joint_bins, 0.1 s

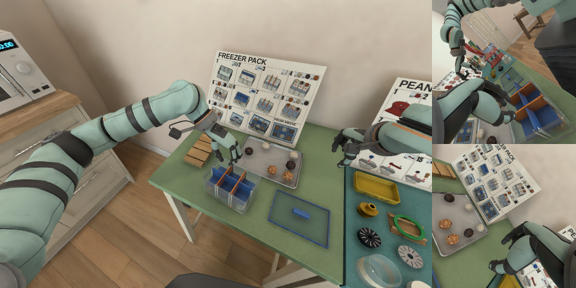R joints 131 80 -128 127 -131 55 -111, 482 -238 152, 0 0 -100, 100 0 0, 25, tips 13 13 104, 13 65 105, 5 37 63. L joints 70 48 -49 100 133 -85 -19, 445 52 121, -6 -10 -99, 23 97 -11, 18, tips 12 -24 105, 20 -54 105, 6 -55 105. Torso joints 235. Base. Camera 149 16 500, 67 15 -72, 19 -98 -3

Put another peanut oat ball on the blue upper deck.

128 128 128 128 128 128 128 78 128 128 128 128 128 128 128 128 128 128 136 129 135 123 134 140 56 128 128 128 128 128 128 128 128 128 128 128 128 128
